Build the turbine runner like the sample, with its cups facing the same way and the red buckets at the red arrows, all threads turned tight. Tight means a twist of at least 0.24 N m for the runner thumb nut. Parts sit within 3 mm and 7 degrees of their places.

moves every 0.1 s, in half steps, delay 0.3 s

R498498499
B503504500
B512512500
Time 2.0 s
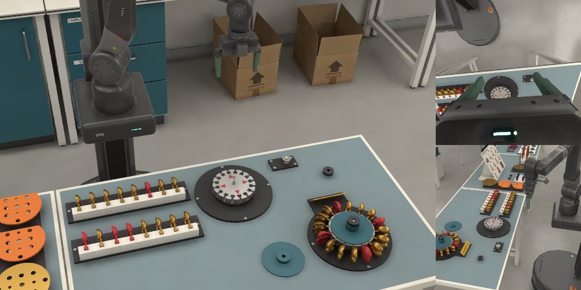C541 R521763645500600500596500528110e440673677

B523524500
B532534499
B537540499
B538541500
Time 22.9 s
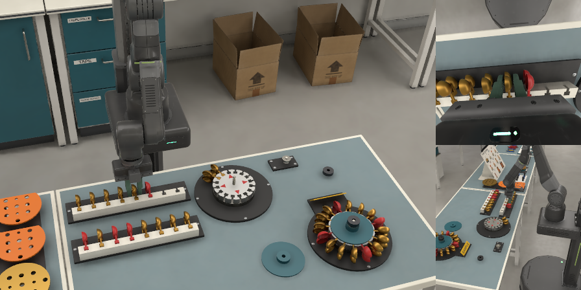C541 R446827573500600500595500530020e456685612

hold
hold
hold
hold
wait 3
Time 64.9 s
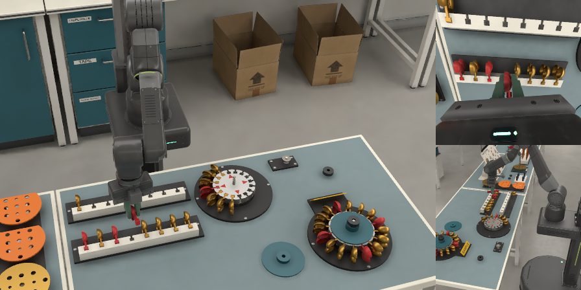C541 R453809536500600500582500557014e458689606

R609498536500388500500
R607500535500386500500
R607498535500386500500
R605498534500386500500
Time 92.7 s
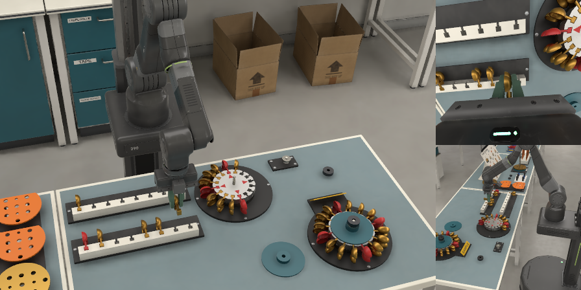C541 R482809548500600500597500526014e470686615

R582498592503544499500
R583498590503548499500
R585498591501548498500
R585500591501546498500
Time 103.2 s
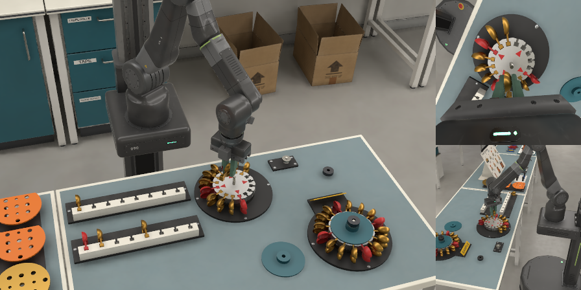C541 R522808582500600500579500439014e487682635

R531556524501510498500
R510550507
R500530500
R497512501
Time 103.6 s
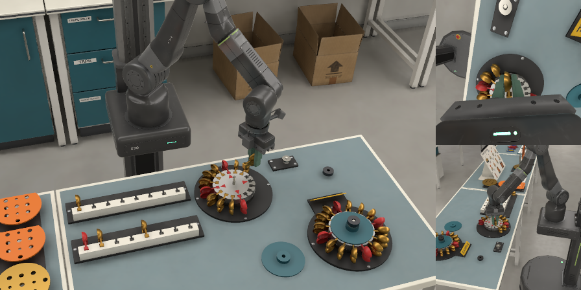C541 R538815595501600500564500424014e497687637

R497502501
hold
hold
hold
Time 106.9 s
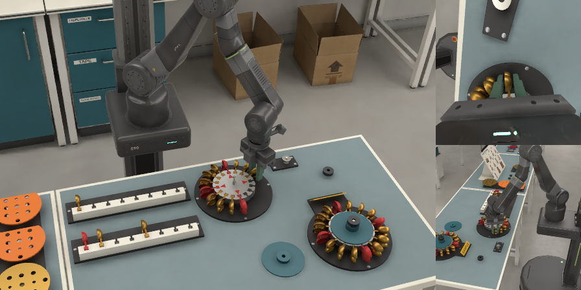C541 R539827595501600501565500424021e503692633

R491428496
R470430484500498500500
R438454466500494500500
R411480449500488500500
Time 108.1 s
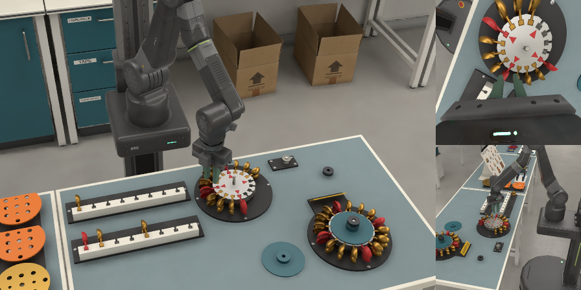C541 R498812571501600501586500449021e476682626

R387500435499460502500
R389500434499458502500
R389500436499458502500
R389498436497460501500
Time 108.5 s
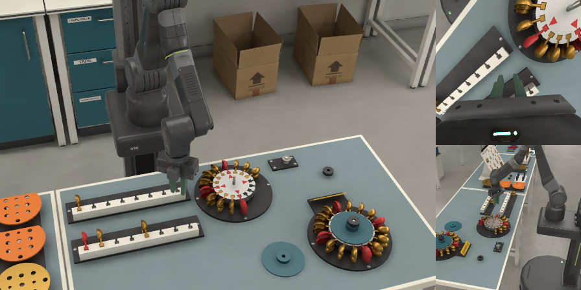C541 R474812557501600501597499476021e467684618

R389498436497462501500
R389500436499464502500
R389500436499466502500
R390500437499472502500
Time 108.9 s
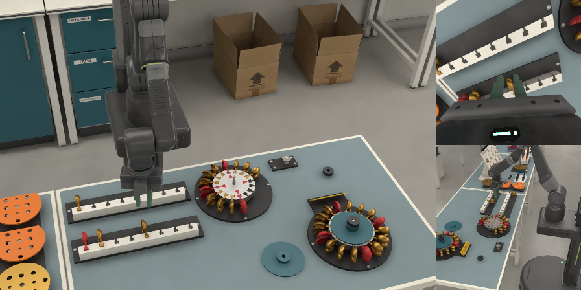C541 R450812544501600500600499506021e456687608

R392500438499480502500
R408510447499486502500
R434526462
R463546480497496501500
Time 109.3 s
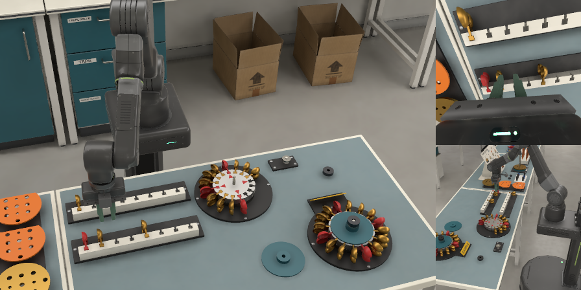C541 R426812530500600501597500526021e445694598

R486562493
R498558499500500500500
R502538501
R501518503
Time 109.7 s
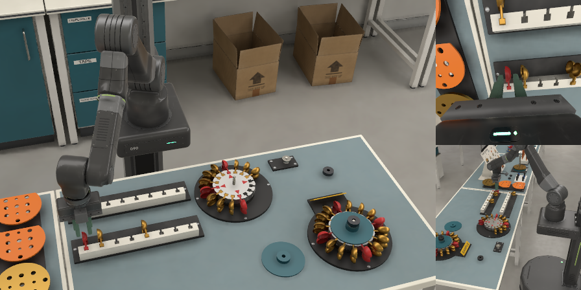C541 R416822524500600500595500530021e439702590

hold
hold
hold
hold
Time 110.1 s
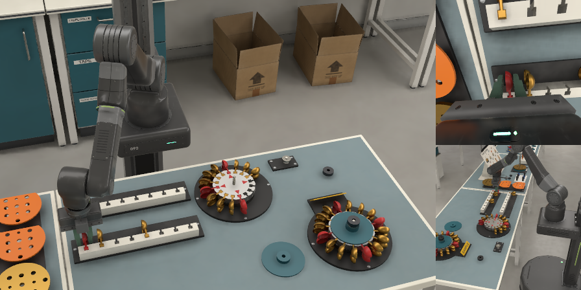C541 R416827524500600500595500530021e439705587

hold
R505498503
hold
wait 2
R501498503500500500479
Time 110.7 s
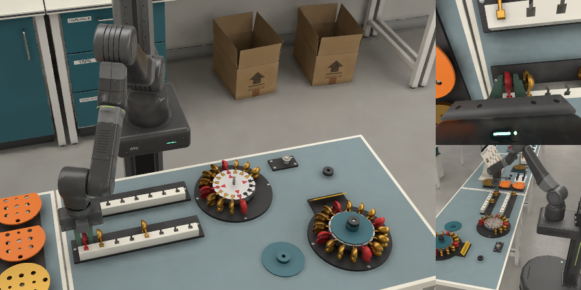C541 R417827524500600500595500530021e439704587

hold
hold
hold
hold
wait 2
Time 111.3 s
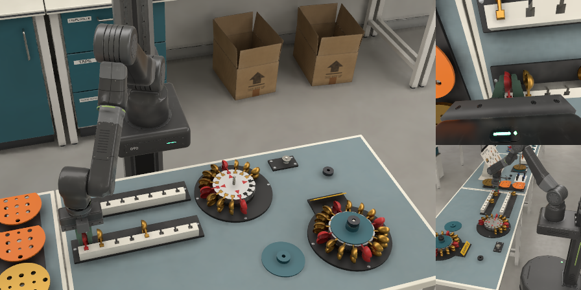C541 R417827524500600500596500530014e439704587

hold
R501482503
R501464503
R501434503
R505416503
R517424510500502500500
R537450520500506500500
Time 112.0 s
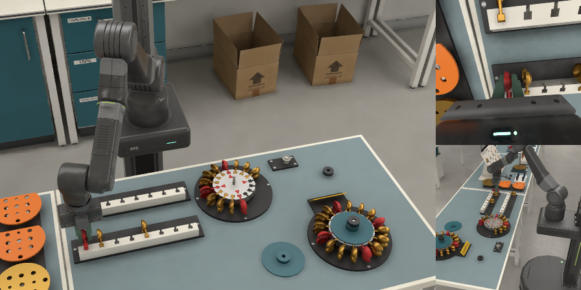C541 R417820524500600500595500530014e440701591

R568474534500512500500
R596490550500520500500
R611498559500530500500
R615498561500540500500
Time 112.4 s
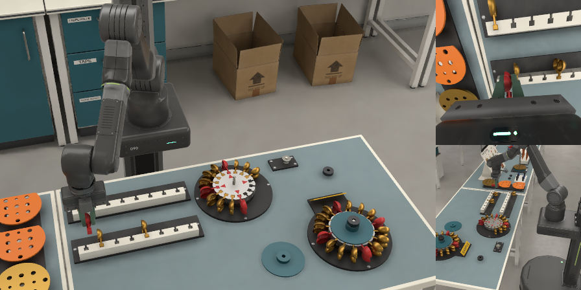C541 R425809528500600500597500525014e444693599

R616498559500546500500
R616498559501548498500
R614498558501548498500
R613498560501550498500
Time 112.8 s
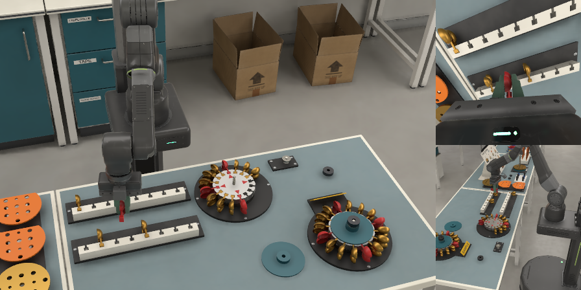C541 R449808540499600500600501498014e456687608

R616498559501550498500
R616498559501550498500
R614498558501550498500
R614498558501550498500
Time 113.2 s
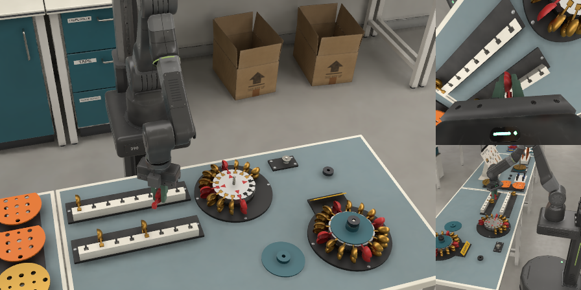C541 R474808553500600500593500463014e466684617

R614498558501550498500
R616498559501550498500
R616498559501550498500
R614498558501548498500
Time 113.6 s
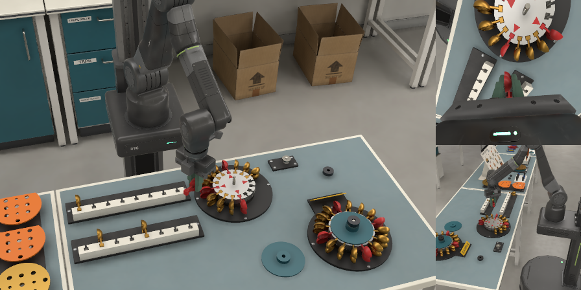C541 R495808563500600501576500435014e474683623

R615498557499544497500
R613502556499538497500
R606508552501530498500
R593520546501520498500
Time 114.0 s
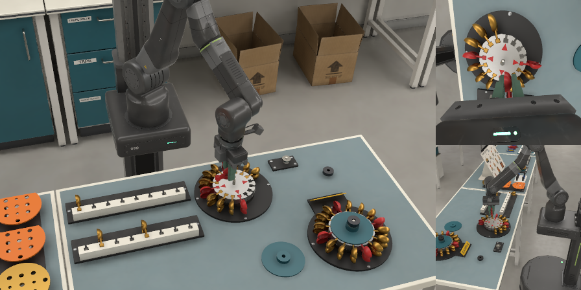C541 R523808577501600500545500411014e486684631

R561540531501510498500
R531554515501504498500
R509546504
R500528500
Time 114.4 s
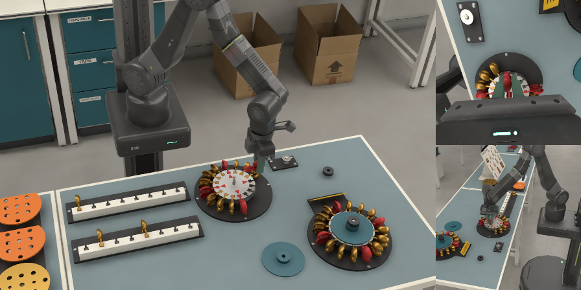C541 R542813587501600500531500405014e497688634

R496512500
hold
hold
hold
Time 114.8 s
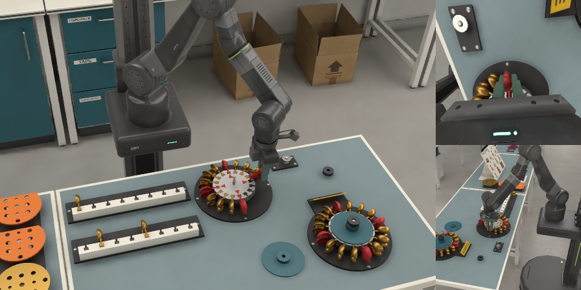C541 R543821587502600501530500405014e502691632

hold
hold
R496498500
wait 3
R497500501
R497504501499500502500
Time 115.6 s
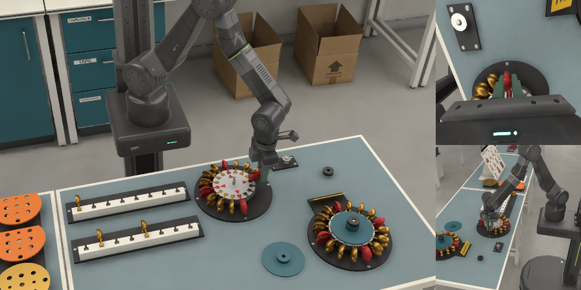C541 R543821587502600501530500405014e502691631

R497506501
R497508501
R497510501
R497512501
R497514501
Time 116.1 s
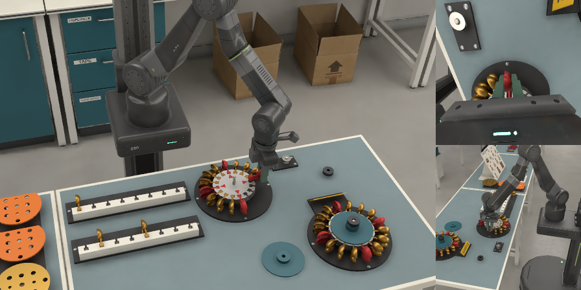C541 R543822587501600500530500405014e503692631

R497514501
R497512501
R497510501
hold
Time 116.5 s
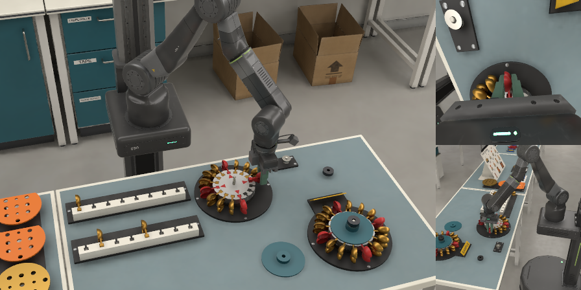C541 R543825587501600500530500405014e505694630

hold
hold
R497498501500498500510
R497498501500498500507
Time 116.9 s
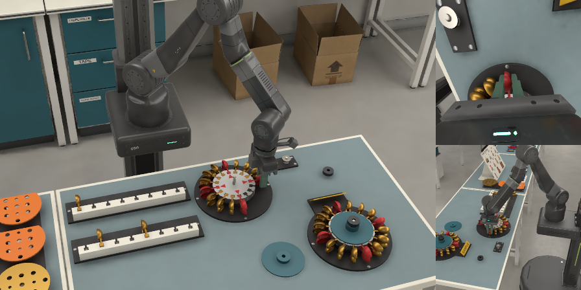C541 R543827587501600500530500405013e505695629

hold
hold
hold
hold
R499490502
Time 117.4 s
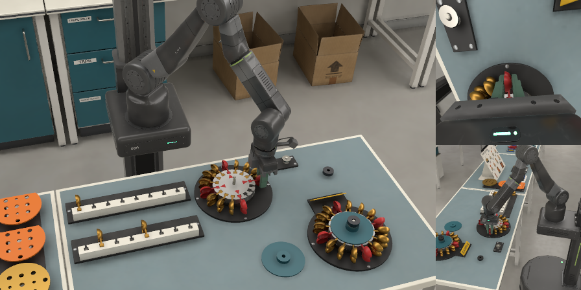C541 R543827587501600500531500405024e505695629

R497476501
R494454499
R490430498
R470430484500490500500
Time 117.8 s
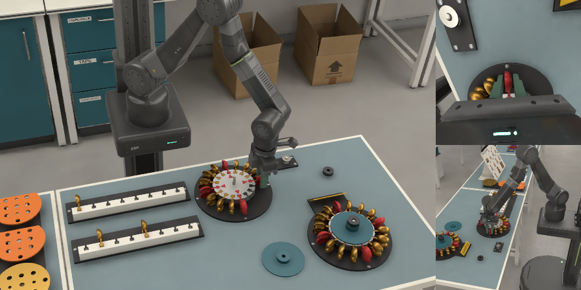C541 R543826587501600500531500405020e504694630

R438454466500478500500
R411480449500464500500
R396494440500450500500
R390498437500440500500
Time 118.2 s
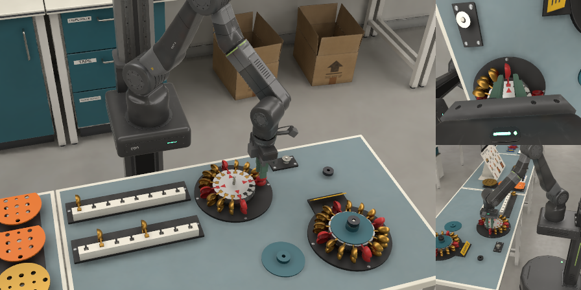C541 R539813585501600500536500407020e495687632

R388498438499436502500
R388498438497436501500
R389500436497434501500
R387500435499434502500
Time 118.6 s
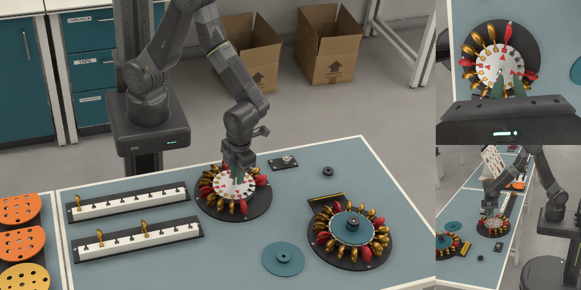C541 R517812572501600501568500426020e484685625

R389500436499434502500
R389498436499434502500
R389498436499434502500
R390500437499438502500
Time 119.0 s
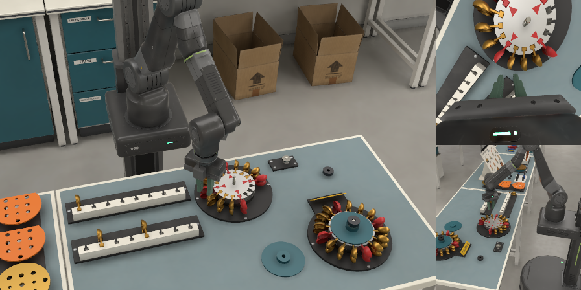C541 R493812558501600501594500466020e474685617

R392500438497444501500
R406510447497456501500
R432526461499472502500
R462546478499486502500
